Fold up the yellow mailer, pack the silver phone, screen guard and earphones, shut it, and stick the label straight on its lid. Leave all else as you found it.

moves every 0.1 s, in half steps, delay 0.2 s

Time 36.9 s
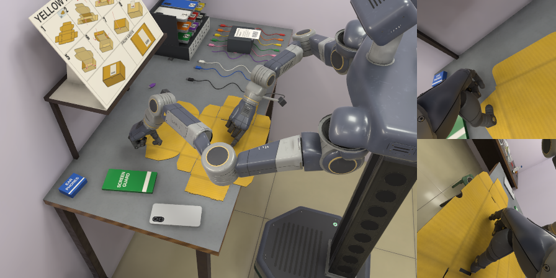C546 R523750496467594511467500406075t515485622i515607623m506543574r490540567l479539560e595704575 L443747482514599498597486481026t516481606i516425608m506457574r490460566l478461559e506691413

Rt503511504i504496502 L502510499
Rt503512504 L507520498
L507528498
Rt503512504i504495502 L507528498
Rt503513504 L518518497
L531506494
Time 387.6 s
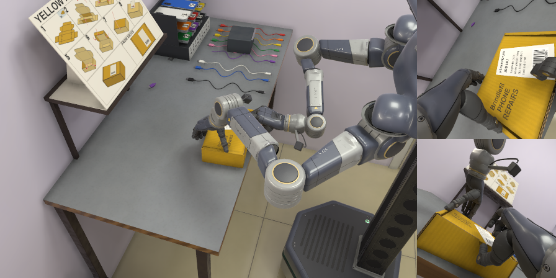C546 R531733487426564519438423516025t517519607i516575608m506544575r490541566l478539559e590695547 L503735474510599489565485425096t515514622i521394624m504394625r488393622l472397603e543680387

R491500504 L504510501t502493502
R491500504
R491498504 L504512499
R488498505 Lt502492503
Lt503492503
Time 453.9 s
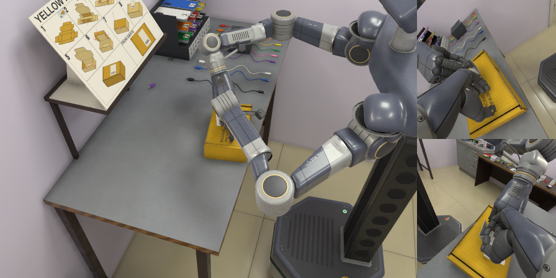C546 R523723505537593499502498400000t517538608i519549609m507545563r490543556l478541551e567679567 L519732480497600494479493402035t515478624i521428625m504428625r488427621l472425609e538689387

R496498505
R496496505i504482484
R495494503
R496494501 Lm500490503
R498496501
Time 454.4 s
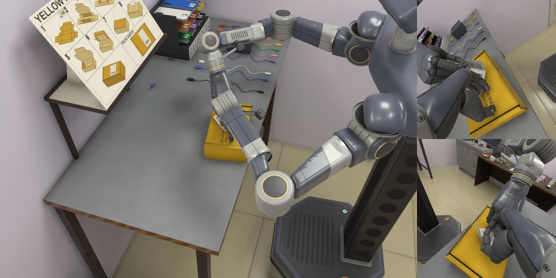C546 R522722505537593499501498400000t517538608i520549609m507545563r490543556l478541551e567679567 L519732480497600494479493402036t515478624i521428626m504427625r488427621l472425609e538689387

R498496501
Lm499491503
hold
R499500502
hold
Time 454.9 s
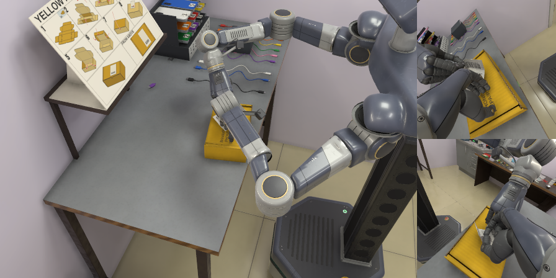C546 R522720505537593499501499400000t517538608i520549609m507545563r490543556l478541551e566678566 L519732480497600494479493402036t515478624i521427626m504427625r488427621l472425609e538689387

hold
hold
R497502503
Lm499492504
R498502501
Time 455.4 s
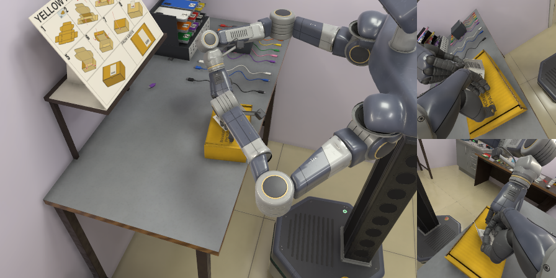C546 R522720505537593499501499400000t517538608i520549609m507545563r490543556l478541551e566678566 L519732480497600494479493402036t515478624i521427625m504427625r488427621l472425609e538689387

Li501484501
Lm499492503
hold
R499498504
R498494506e499488498 L501536496e498506508
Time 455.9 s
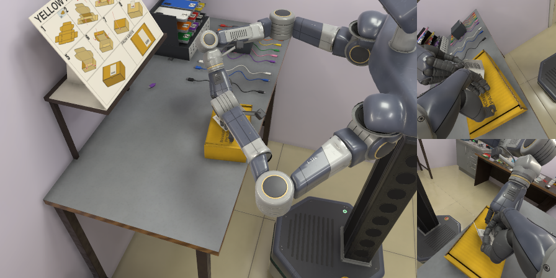C546 R521720505537593499502499400000t517538608i520549609m507545563r490543556l478541551e566678566 L519732480497600494479493402036t515478624i521428625m504427625r488427621l472425609e538689387

R496492505 Le496498507
R496492505 L501534496
R496492505
R496490505 Lm499493504
R498492506 L501532496
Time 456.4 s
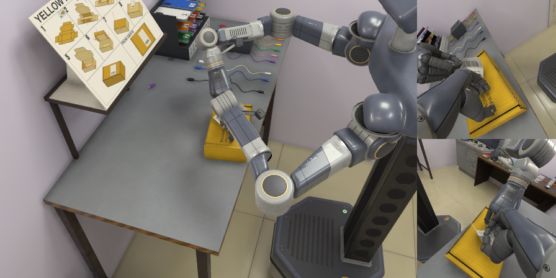C546 R521718506537593499501498400000t517538608i520549609m507545563r490543556l478541551e566676566 L519732480497600493479493402036t515478624i521427625m504427625r488427621l472425609e537689387

R498490508 Li502484501
R497488510 L501530496
R497484510
R497480510
R499478510 L501528496
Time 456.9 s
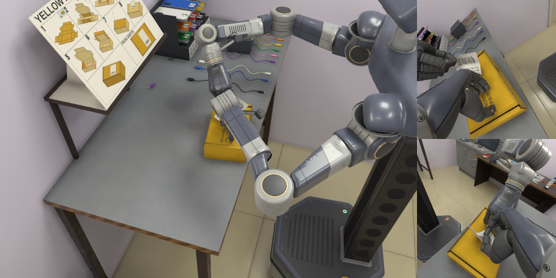C546 R520715508537593499501498400000t517538608i520549609m507545563r490543556l478541551e566675566 L519732480497600493479493403037t515478624i521427625m504427625r488427621l472425609e537688387

R499478510 Li501486500
R499478512 L501526496i501487501
R499482510e497482497 Lm499494503
R499492504501500498500e497488495 Li500490501
Li500491501
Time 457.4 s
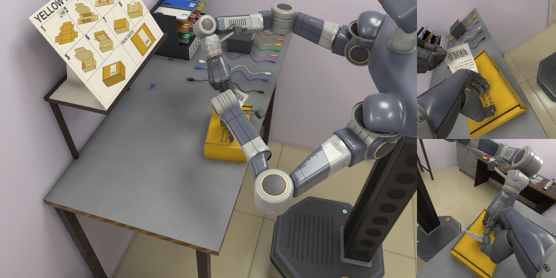C546 R520709510537593499501498400000t517538608i520549609m507545563r490543556l478541551e566672566 L519732480497600493479492403038t515478624i522424626m504427626r488427621l472425609e537688387

R500502500 Li500492501
Li500493501
hold
R501498502 L501524496t500505500i500488500m500488502r500495500l500495500
R502486509499500502500 L501512496t500514501i500479499m500478501r500487500l500486500
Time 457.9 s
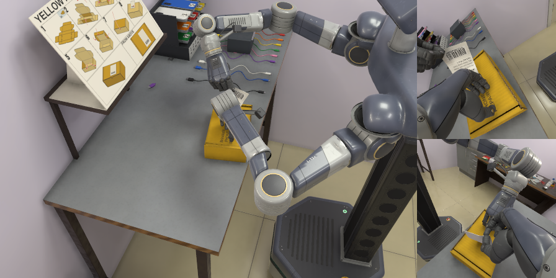C546 R520708510538593499501499400000t517538608i520549609m507545563r490543556l478541551e566671566 L519732480497600493479492403038t515478624i521424626m504427626r488427621l472425609e537688388

R502474513497502503500 L501498496t500519501i500470497m501474501r500484501l501484499
R507474510494506507500 L502484501t500515500i499471495m501473499r500486500
R512482508491512510500 L502472501i499492498m501475497l500494498e494476505
R516492503485518514500 L495464490496496501500i500509502m500494498e499474498
R517498499482522518500t505522483i504483485 L485464481498494501500i500513503m499507500e499474496
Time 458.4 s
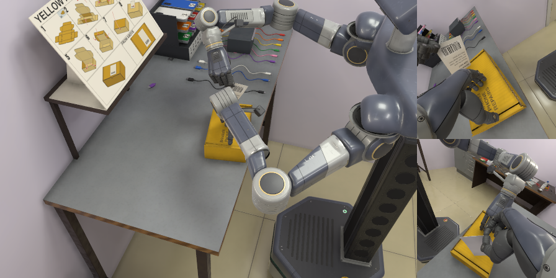C546 R520704512534594495498496400000t517538608i520549609m507545563r490543556l478541551e569670569 L519729479498599490479490403084t515497625i521394623m504401626r488410622l473408608e537687388

R516502496482522520500 L472466473498492501500i500510502m499512501
R514502494482522520500 L466464467498488499500m500509501
R512500493482522520500e556526543 L462464466498488499500
R514502496482522520500 L466468467498490499500m500502500
R516504496482522520500 L481480480498494499500
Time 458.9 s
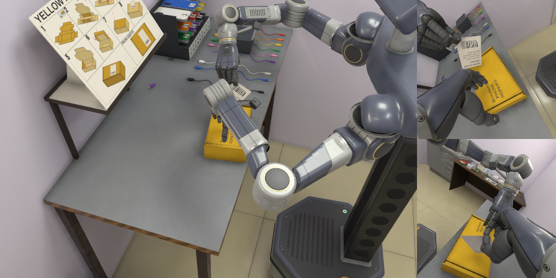C546 R523704511515596475481478404000t517538608i519549609m507545563r490543556l478541551e582676583 L512719473498599487487487402076t515498624i521408625m504406625r488408621l472406608e537680386

R516504494480522519500
R516502494480522519500
R514502494482522520500
R514504494482522520500
R512508493480522517500e555550505
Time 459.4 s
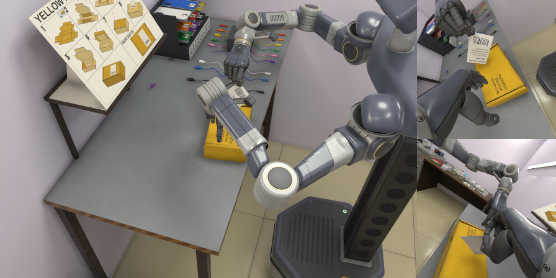C546 R525704509490590458467457416000t517538608i519549609m507545563r490543556l478541551e599686592 L508716469499599486490486401076t515498624i521408625m504408625r488408621l472406608e538678384

R510512495481524515500e556548502
R510514495481524515500e555552497
R510516493481524515500
R509516492481524515500
R509516492481524515500
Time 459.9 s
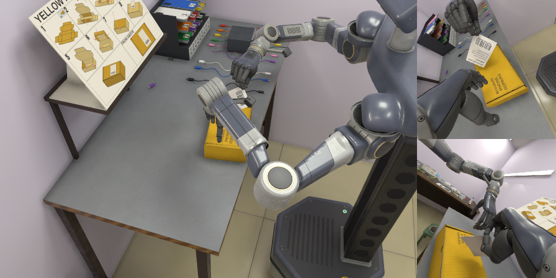C546 R527706507465577447459437434000t517538608i519549609m507545563r490543556l478541551e615700593 L508716469499599486490486401076t515498624i521408625m504408625r488408621l472406608e538678384

R509518492481524515500
R509518492481524515500
R509514492482522513500
R506508495490514507500
hold
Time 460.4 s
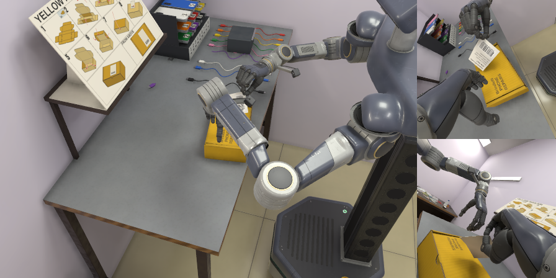C546 R528710505442560445457420458000t517538608i519549609m507545563r490543556l478541551e630718586 L508716470499599486490486401076t515498624i521408625m504408625r488408621l472406608e538678384

R501502498500500500500
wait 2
L502498499
R502498501
R502498501 L503498497
L503498497
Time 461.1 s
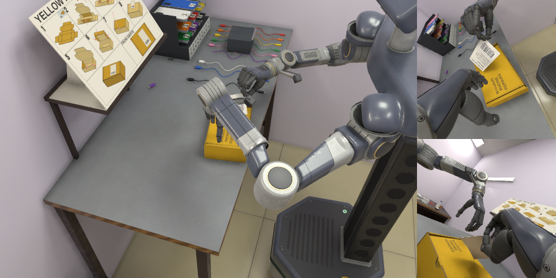C546 R528711504439557446457418462000t517538608i519549609m507545563r490543556l478541551e633723582 L508716469499599486490486401076t515498624i521408625m504408625r488408621l472406608e538678384

hold
hold
R491500495499500502500
R480502490497500503500
R476504489497500503500
R476504489497502503500
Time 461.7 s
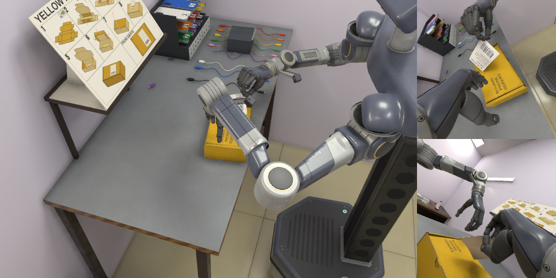C546 R527711504439557445457418462000t517538608i519549609m507545563r490543556l478541551e632723582 L508716469499599486490486401076t515498624i521408625m504408625r488408621l472406608e538678384

R478502489496502505500
R479504492
R493512496497500503500e499524475
R508520502497500503500e522536461
R515524506497500503500e532540453
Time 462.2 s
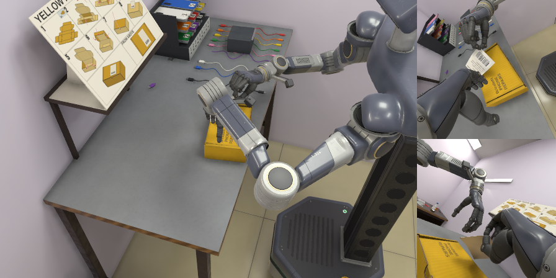C546 R520712501436554444460416465000t517538608i519549609m507545563r490543556l478541551e626729577 L508716469499599486490486401076t515498624i521408625m504408625r488408621l472406608e538678384

R515522504497500503500
R515522504497500503500
R515524504
R515526504499500502500
R515526506
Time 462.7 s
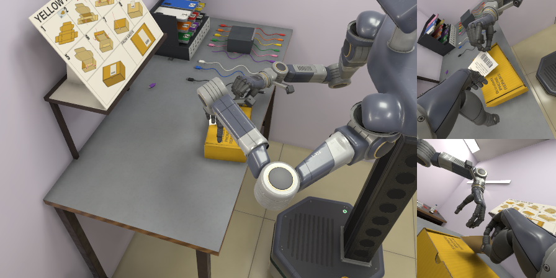C546 R523718502435549443462413468000t517538608i519549609m507545563r490543556l478541551e634739565 L508716469499599486490486401076t515498624i521408625m504408625r488408621l472406608e538678384

R515524506
R513524504
R512522503
R510518503
R508516502
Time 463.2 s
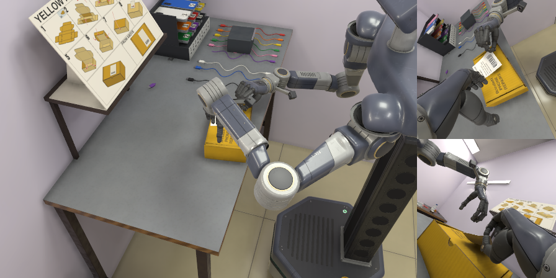C546 R526725504434549443463413468000t517538608i519549609m507545563r490543556l478541551e641742556 L508716469499599486490486401076t515498624i521408625m504408625r488408621l472406608e538678384

R508514502
R506508502
hold
hold
Ri504483486
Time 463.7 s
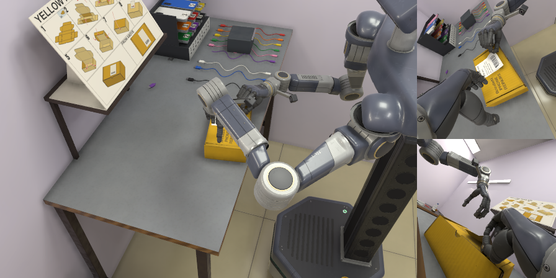C546 R528729505434549443463413468000t517538608i519549609m507545563r490543556l478541551e643743553 L508716469499599486490486401076t515498624i521408625m504408625r488408621l472406608e538678384

hold
R504498499
R505498497
hold
hold
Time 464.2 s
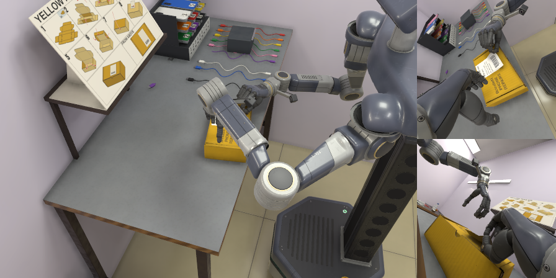C546 R528729504434549443463413468000t517538608i519549609m507545563r490543556l478541551e644743554 L508716469499599486490486401076t515498624i521408625m504408625r488408621l472406608e538678384

hold
R507500498
R510500495
R510500495e506494508
R510500495e504492514
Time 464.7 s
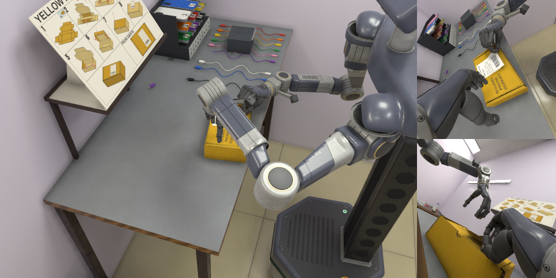C546 R529729504434549443463413468000t517538608i519549609m507545563r490543556l478541551e644743553 L508716469499599486490486401076t515498624i521408625m504408625r488408621l472406608e538678384

Re504494509
R504500499
hold
hold
L502506528498502501500
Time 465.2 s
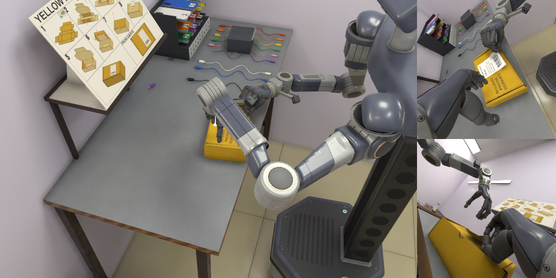C546 R530729503434549443463413468000t517538608i519549609m507545563r490543556l478541551e646741555 L508716469499599486490486401076t515498624i521408625m504408625r488408621l472406608e538678384

L502512557498504501500
L501514567498506501500
L501514567498506501500e474494561
L502516565498506501500e478496562
L503516561498506499500e481500559
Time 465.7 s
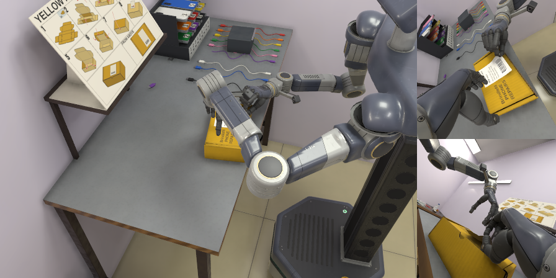C546 R530729503434549443463413468000t517538608i519549609m507545563r490543556l478541551e646741556 L508719481498599484487484402076t515498624i521408625m504408625r488408621l472406608e534678393

Re499500496 L504520551500506500500
L503524540499504502500
L503528526
L504530516
L502524507
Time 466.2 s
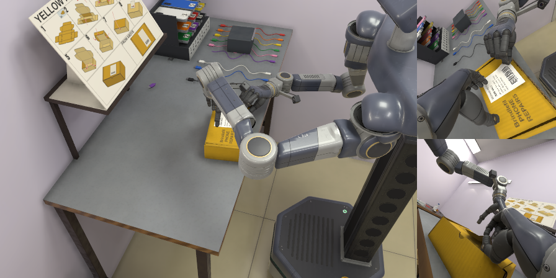C546 R530729503434549443463413468000t517539608i519549609m507545563r490543556l478541551e646741556 L508725495497598482482482403076t515498624i521408625m504408625r488408621l472406608e529677407

L503520503
L502516501
L502514499
hold
hold
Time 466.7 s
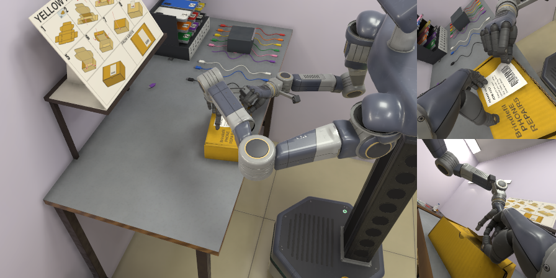C546 R530729503434549443463413468000t517539608i519549609m507545563r490543556l478541551e646741556 L508730497497599484483483403075t515498624i521408625m504409625r488408621l472406608e529681409

L501500496m500498501
L501490496i501499500
L501482498m500498501
L504476495
L517484478m500501500
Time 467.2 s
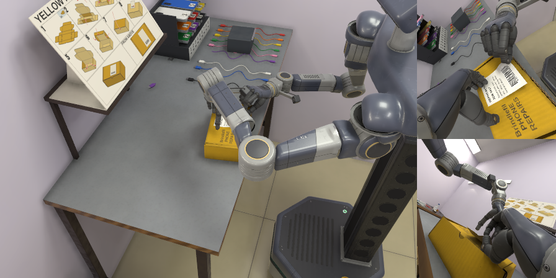C546 R530729503434549442463413468000t517539608i519549609m507545563r490543556l478541551e645742556 L508729497497599483482483403076t515498624i521408625m504407626r488408621l472406608e529681409

Rt505523482i504483487 L527494458
L532498449
L530500453e514500452
L521506471
L507512490i499500500
